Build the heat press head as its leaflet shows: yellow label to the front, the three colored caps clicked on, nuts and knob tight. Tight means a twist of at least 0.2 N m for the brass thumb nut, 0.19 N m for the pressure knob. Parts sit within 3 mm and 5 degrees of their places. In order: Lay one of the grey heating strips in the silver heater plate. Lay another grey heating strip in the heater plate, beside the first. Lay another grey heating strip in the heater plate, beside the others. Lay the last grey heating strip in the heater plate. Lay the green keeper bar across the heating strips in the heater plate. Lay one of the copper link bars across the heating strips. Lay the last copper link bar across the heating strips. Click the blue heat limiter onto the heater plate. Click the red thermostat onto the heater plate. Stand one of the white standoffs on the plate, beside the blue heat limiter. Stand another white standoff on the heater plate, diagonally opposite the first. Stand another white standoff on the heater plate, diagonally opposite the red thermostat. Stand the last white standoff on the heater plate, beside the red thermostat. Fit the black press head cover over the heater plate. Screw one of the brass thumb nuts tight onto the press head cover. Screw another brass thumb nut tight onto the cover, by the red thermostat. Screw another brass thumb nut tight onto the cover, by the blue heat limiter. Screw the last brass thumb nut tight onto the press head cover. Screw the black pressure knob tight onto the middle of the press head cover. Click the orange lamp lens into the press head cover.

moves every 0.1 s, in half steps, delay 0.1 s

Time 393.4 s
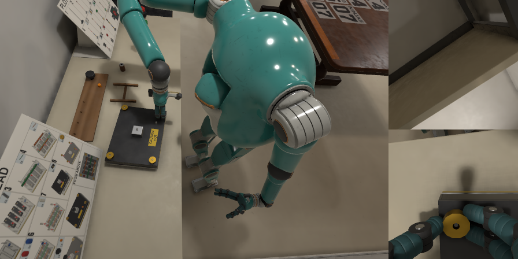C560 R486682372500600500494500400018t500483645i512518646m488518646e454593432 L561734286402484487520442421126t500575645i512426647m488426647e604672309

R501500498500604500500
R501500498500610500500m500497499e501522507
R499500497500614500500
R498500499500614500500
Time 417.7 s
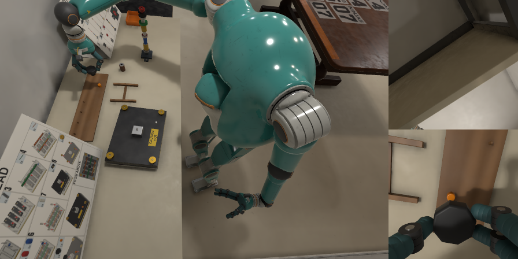C560 R408665407499600500404499471035t500473645i512525647m488525646e462599460 L561734287402484487520442421126t500575645i512426647m488426647e604672310

R563488427501464498500t500508498
R564494425499464497500i500494498
R564498425499464497500t500508498m500494499
R563498427500464500500e485498468
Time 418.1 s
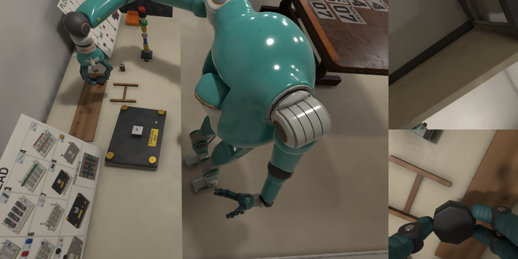C560 R422663391500600500416500446035t500473645i512525646m488525646e460599457 L561734286402484487520442421126t500575645i512426647m488426647e604672310

R563500427500464500500i500494499
R564500425500464500500
R564500425500464500500
R561500426498466499500
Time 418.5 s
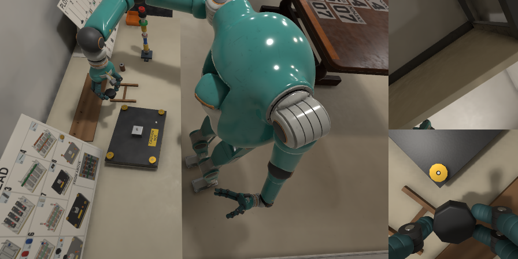C560 R436663375499600500434500425035t500473645i512526647m488525647e457600449 L561734286402484487520442421126t500575645i512426647m488426647e605672310

R563500427499464497500
R563500427501464498500
R563500427500464500500t500507498
R560500427498466499500
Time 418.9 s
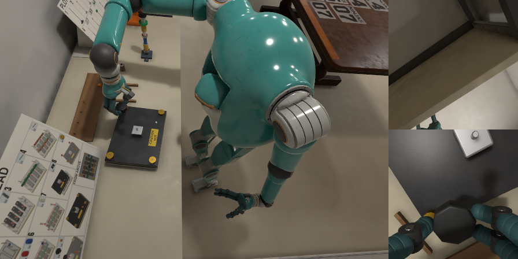C560 R450663359500600500456500410035t500473645i512526647m488525647e454601436 L561734287402484487520442421126t500575645i512426647m488426647e605672310

R553500437498472499500
R541504451500476500500
R526512471500484500500
R513518484500492500500
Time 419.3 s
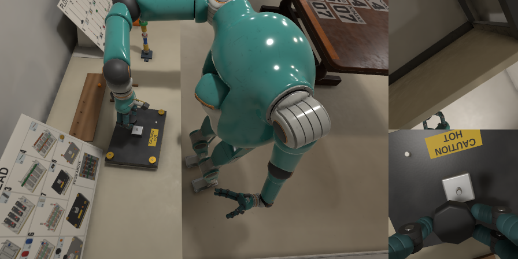C560 R461664346500600500476500403035t500473645i512525647m488525647e454603421 L561734286402484487520442421126t500575645i512426647m488426647e605672310

R505514496
hold
R500500500
hold
hold
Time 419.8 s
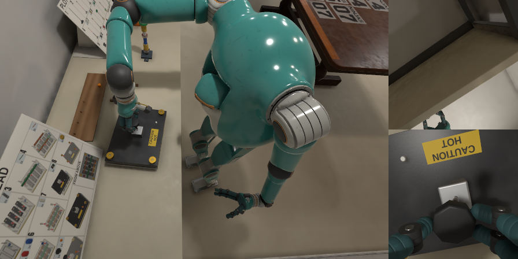C560 R462666346500600500477500403035t500473645i512525647m488525647e454604420 L561734287402484487520442421126t500575645i512426647m488426647e605672310

hold
Re500490500
Re498478499
hold
hold
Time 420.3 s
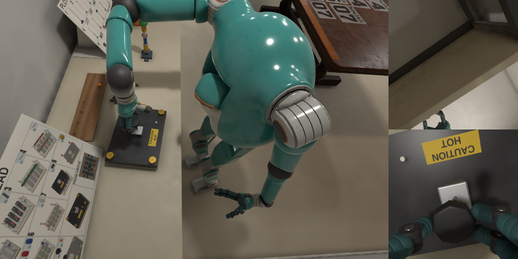C560 R461666346500600500477500403035t500473645i512525647m488525647e454602420 L561734286402484487520442421126t500575645i512426647m488426647e604672310

hold
hold
R507502495
R516506490
R513506493
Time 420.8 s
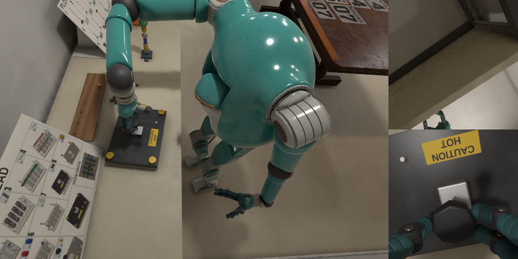C560 R462666345500600500477500403035t500473645i512525647m488525647e454602420 L561734287402484487520442421126t500575645i512426647m488426647e604672310

R505506498
R500506500
R500508500
R500508500
